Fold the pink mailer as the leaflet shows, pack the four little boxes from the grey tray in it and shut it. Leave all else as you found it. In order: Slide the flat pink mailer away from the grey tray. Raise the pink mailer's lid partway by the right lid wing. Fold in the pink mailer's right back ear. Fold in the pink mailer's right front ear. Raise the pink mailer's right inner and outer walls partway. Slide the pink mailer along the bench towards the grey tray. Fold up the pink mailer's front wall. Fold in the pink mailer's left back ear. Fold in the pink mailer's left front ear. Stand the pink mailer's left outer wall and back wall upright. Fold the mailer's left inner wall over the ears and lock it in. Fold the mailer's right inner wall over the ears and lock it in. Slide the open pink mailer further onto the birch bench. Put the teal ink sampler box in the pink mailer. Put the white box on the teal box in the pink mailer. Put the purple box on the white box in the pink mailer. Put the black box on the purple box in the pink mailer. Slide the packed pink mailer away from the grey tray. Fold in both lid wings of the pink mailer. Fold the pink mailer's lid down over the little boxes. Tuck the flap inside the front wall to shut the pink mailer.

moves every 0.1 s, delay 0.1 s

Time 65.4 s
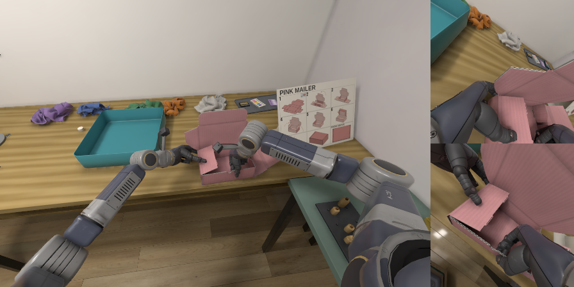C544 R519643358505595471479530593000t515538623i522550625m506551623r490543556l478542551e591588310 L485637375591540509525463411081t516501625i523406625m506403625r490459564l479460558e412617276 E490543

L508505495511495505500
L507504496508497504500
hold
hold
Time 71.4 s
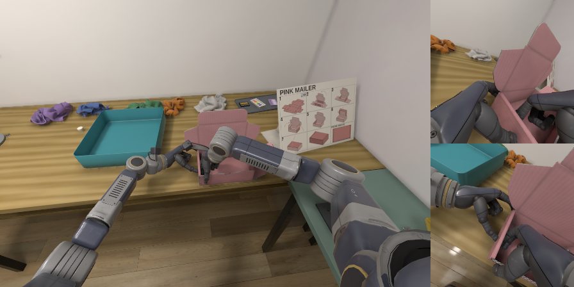C544 R489645356483594470486528595037t513519625i522570625m506571625r490540565l479539558e574596315 L480642374589545495490509401085t514504624i524404625m506405625r490459566l479461560e416621274 E490543

R496501495500500501500 L505502498500500500500t503493502
R497505491500501501500 L504502498500501500500t503492502
R498509491500501501500 L502501499500501500500i500502501
R499512493 L500500501499501500500
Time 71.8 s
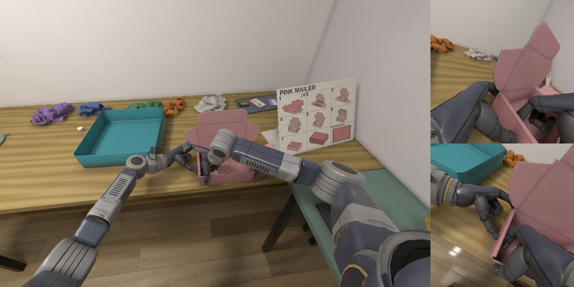C544 R489646355481594471488527596038t514519625i522572625m506571625r490540565l479539558e575597315 L480642374589545492487508401085t515504624i524403625m507403625r490459566l479461560e417620275 E490543

R499511495 L498501506498500500500
R499507497i501502500m500502500 L496501509498498500500
R499506496t500502500i501499500m500500501 L491501507497493499500t501493501i499499500
R499506496 L487501501496488499500t500494501
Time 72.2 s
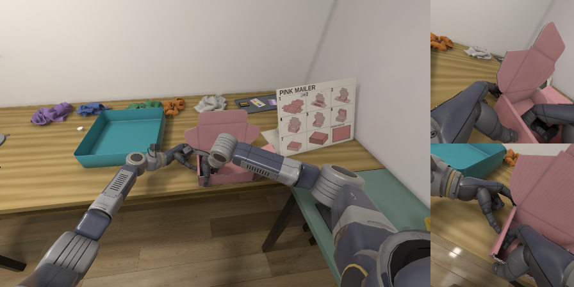C544 R488648354481594472488526596035t515520625i522570625m507570624r490540565l479539558e575599314 L479643376589545490486506401083t516502625i524405626m507403625r490459566l479461560e417618279 E490543

L485501496495485499500t499500500i500498499
L486500493496485499500t498505499
L491500485498489499500t499506499e491511475
L495499477500494499500
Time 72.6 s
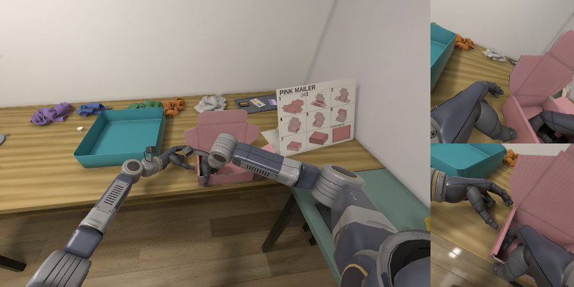C544 R488648354481594472488526596034t515520625i523569625m507568624r490540565l479539558e575599314 L473643375590543507508499400082t516500625i524403625m506403625r490459566l479461560e414622270 E490543

L498498470
L500497467501500500500
L500498478
hold
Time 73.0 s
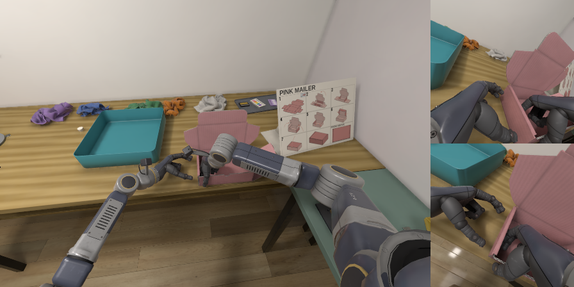C544 R488648354481594472488526596034t515520625i523569625m507568624r490540565l479539558e575599314 L472643364590542511512500401084t515503625i524403625m506403625r490459566l479461560e413628256 E490543

L500500499
hold
hold
L500499499502500500500
L500494498508501501500
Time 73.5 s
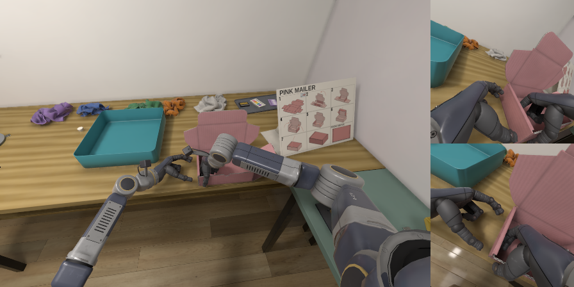C544 R488648354481594472488526596033t515520625i523569625m507568624r490540565l479539558e575599314 L472642362590542511512500401084t515503625i524403625m506403625r490459566l479461560e413629255 E490543

L501489497514502501500
L502487497516504501500
L504488498515507502500
L506490501514510503500
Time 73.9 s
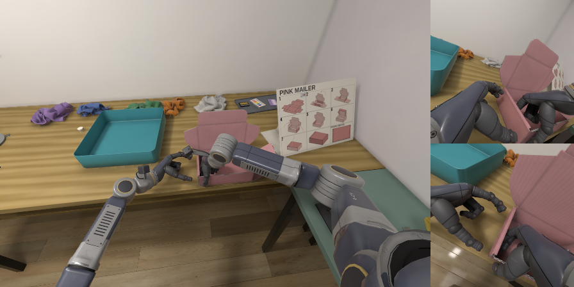C544 R488648354481594472488526596033t515520625i523569625m507568624r490540565l479539558e575599314 L473639362590542515508517402084t515503625i524403625m506403625r490459566l479461560e416631252 E490543

L508491503513512503500
L511495505509513504500
L513499506506514504500
L513502505503511504500e495486526
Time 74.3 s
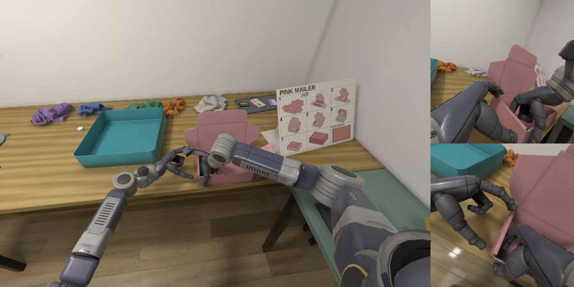C544 R488648354481594472488526596033t515520625i523569625m507568624r490540565l479539558e575599314 L476635363589544507490534407084t515503625i524403625m506403625r490459566l479461560e416629259 E490543

L510505504501507503500
L506508501500501501500
L503510498500497499500
L500511498500497499500
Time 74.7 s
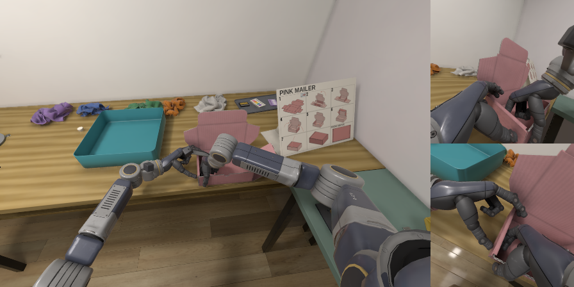C544 R488648354481594472488526596033t515520625i523568625m507568624r490540565l479539558e575599314 L481638364588548498479536409084t515503625i524403625m506403625r490459566l479461560e416625266 E490543

L500511499
L501511499
L500512499499500502500t498501499
L501514500498499506500m497503501
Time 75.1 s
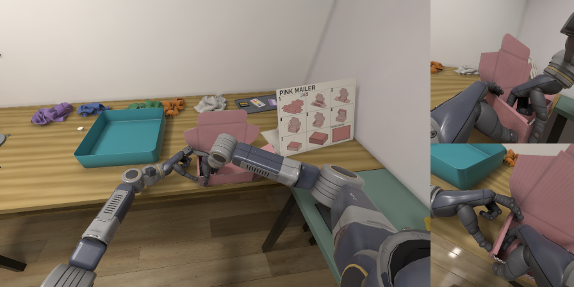C544 R488648354481594472488526596033t515521625i523569625m507568624r490540565l479539558e575599314 L481641364589547501481538409086t516503625i524403625m509401625r490459566l479461560e417627265 E490543

L501516500497499509500m496505501
L501517500496500511500m494508502
L501517500495500511500t500500501m492510502
L501516500495499507500m490513503
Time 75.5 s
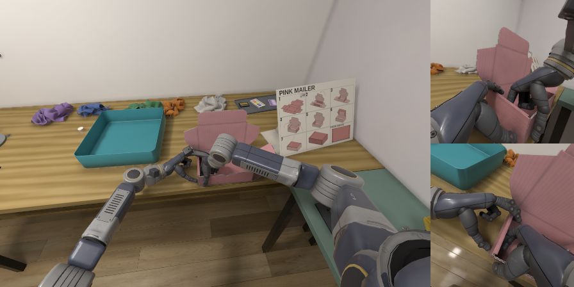C543 R488648355481594472488526596033t515521625i523570625m507568624r490540565l479539558e575599315 L481644365584554502478537410089t514504624i524403625m514396623r490459566l479461560e416626266 E490543

Lm488515503
Lt501499500m487517503
Li498500500m487519503
L501513500t500498500i499506501m488513503
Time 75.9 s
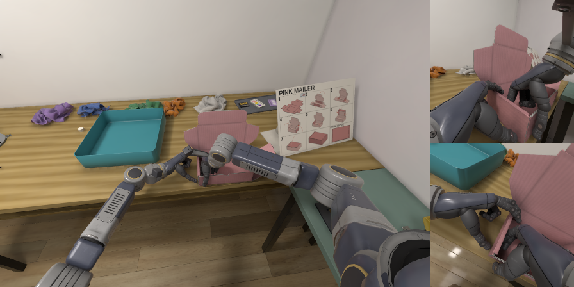C543 R488648355481594472488526596033t515521625i523570625m507568624r490540565l479539558e574599315 L481644365580560504477537410089t515503625i525403625m514395623r490459566l479461560e415626266 E490543

Rt500500499i501501500m500503502 L500505500493502498500t500490500i499513500m491517502
R500504497t500499500i501503500m500505502l500500501 L500496500493503495500t500489500i500512500m493515502
R503499496t500498500i501505500m500507502r500500501 L499488500494503493500t500490500i500511500m494514502e495495507
R508492495499500500500t500498500 L498481499496503492500t500490500i500512500m496513501e495494507
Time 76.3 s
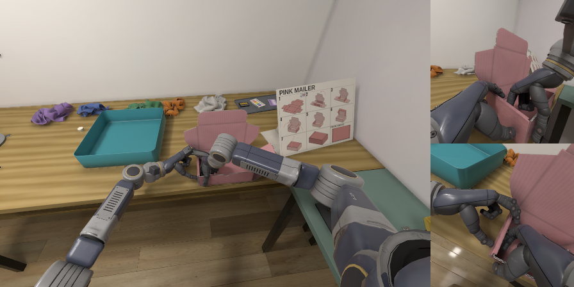C544 R488648355481594472488526596033t515521624i523570625m507568623r490540565l479539559e575599314 L481642365582557501476536410072t515495625i523415625m510402624r490459566l479461560e415625267 E490543

R514480496502501501500i501504500m499507502 L498479499498504493500t500490500i500512500m498512500
R518469498506501502500e520490495 L498481499501504496500t500491500i500512500m500512500
R522464501511501504500i500500501m500501500e526491490 L499488498503505501500t500491500i500505500m500512500
R526465503514502506500i500499500m500499500e531496482 L498491499504506505500t501491500i500505500m500512500
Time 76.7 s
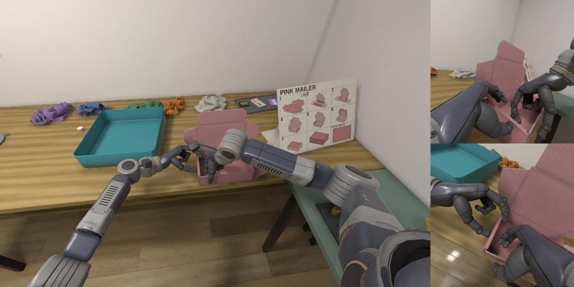C544 R495638353479595478488520597042t515519624i524576625m506576626r490540566l479539559e581597312 L480634364587550495473538411043t514483625i524431626m506420625r490459566l479461560e414623268 E490543

R530471505511502508500 L498492499506508508500t500490500i500504500m500512500
R534478506507502509500 L498492499507510511500t501493498i500506499m500504499r500500499l500500499
R536484506504501510500 L498493499508510513500t502476492i498513496m500511496r500500497l500500498
R537487506502501511500e527507464 L498494499508510513500t500496499i500502499m500503499r500501500l500501500
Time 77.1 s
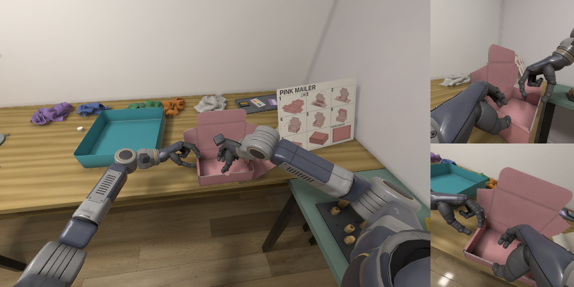C544 R506628356468594492490505599041t515519624i524574625m506575626r490540566l479539559e595597301 L479631364580560490459540418024t515473624i524435625m506432625r490459566l479461560e411618274 E490543

R538488506501501511500e524506464 L498495499508510513500t501487496i499505498m500508498r500500499l500500499
R540490506501501511500e519507465 L498495498508510513500t499511503i501493502m500498502r500500501l500500501
R542493508501501512500e514509465 L499496498508510513500t499509503r500500501
R543495509501501512500 L500496499508510513500
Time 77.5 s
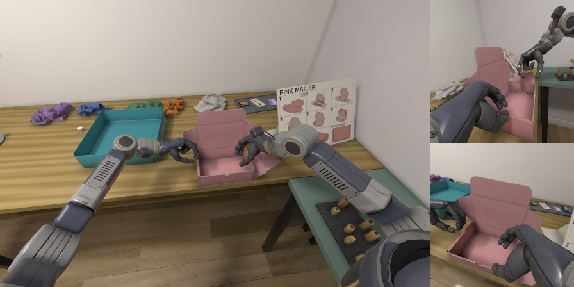C544 R524622360451587495491501600041t515519624i524574625m506575626r490540566l479539559e605600285 L477629364562577487437539433012t516465622i523439624m506437624r490460565l478461559e409611280 E490543

R544498509501501513500 L501497499508510513500
R545500510502501513500 L503498498508510512500
R542501510502501512500 L503499498508510512500
R539501509502501511500e496510488 L503499498508510512500
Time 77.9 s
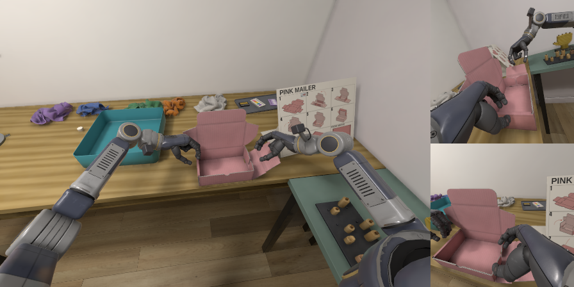C544 R543621364435576498493497600041t515519624i524574625m506575626r490540566l479539559e607607271 L477629364544589489421533448021t515471624i523435625m506435625r490460566l478461560e408605285 E490543

R536502509502501511500e496508493 L504499498508510512500
R534502510502502511500e494508497 L504499498508511513500
R531509509502502512500e491511500 L505499498508511513500
R530515509503501513500e489512503 L505500498508510512500
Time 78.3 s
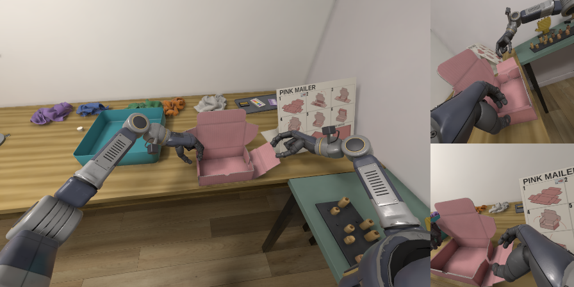C544 R559622369422563501496493600041t515519624i524574625m506575626r490540566l479539559e605611267 L479629364525597495409521465021t515471624i523435625m506435625r490460566l478461560e409599290 E490543

R524518508502501511500 L505500498508510512500
R517517505501501508500 L505500498508511512500
R508511502501501504500 L505500498508510511500
L505501497506508509500e504489507
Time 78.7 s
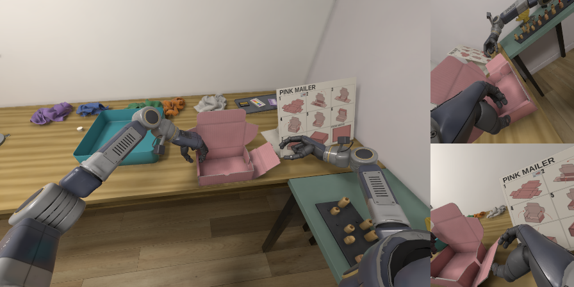C544 R567628372414551504499491600041t515519624i524574625m506575626r490540566l479539559e601615268 L480630364508600503402509480021t515471624i523435625m506435625r490460566l478461560e411593294 E490543

R499499499500500500500 L503501498504505506500
L503504498502503503500
L502514499501501501500
L501524499
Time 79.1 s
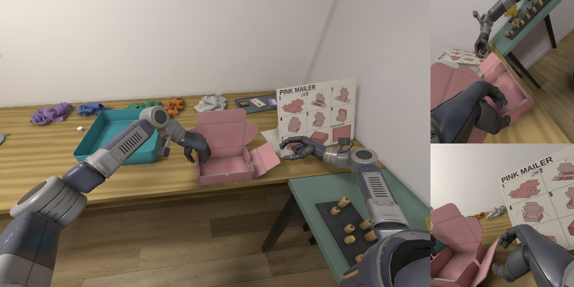C544 R568629373413550504499490600041t515519624i524574625m506575626r490540566l479539559e600616268 L482631364499600510401500489021t515471624i523435625m506435625r490460566l478461560e413590297 E490543

L501528499
L500527499
R499499498 L499522498
L499517499
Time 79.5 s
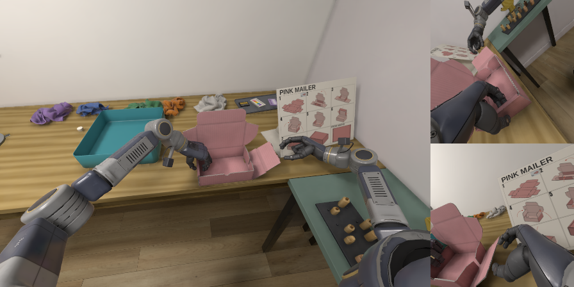C544 R568629373414550504499490600041t515519624i524574625m506575626r490540566l479539559e600616268 L482642364499600509401500489021t515471624i523435625m506435625r490460566l478461560e415595295 E490543

L499514499e502503499
L498515498
L497514498
Lr500500504
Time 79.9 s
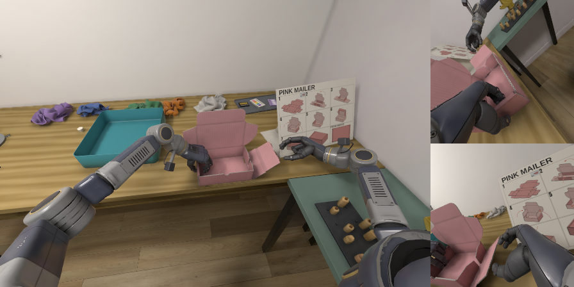C544 R568629373414550504499490599041t515519624i524574625m506575626r490540566l479539559e600616269 L483646365499599511401501489021t515472624i523435625m506435625r490459561l478461560e415597295 E490543

hold
hold
Lr500501507
R492505502t500503500i500499500m500498499 L496510497i500504500m500504500r500501508
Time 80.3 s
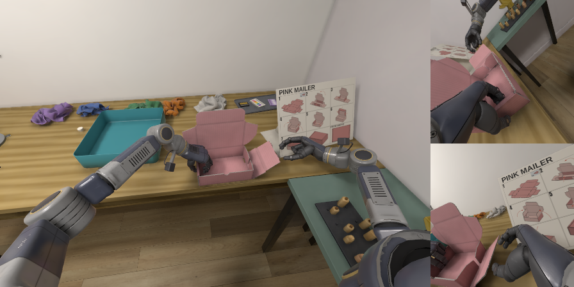C544 R568629373414550504499490600041t515519624i524574625m506575626r490540566l479539559e600616269 L483646365499599512401500489022t515472624i523435625m506435625r490459559l478461560e415597295 E490543

R478519506500498500500t501516497i499493499m500492498r500500498l500500499 L495509496498499500500r500501507
R466522507502497499500t500503500i500499500m500498500r499500500l501500500 L494508496498498500500i500504500m500505500
R460507502508498498500t501515496i499492498m500492498r500500499l500500499e486513498 L495507496498498500500i500504500m500505500
R462493496514500497500t500494502i500501501m500501501r500500501l500500501e486515489 L495506496498498500500i500504500m500505500
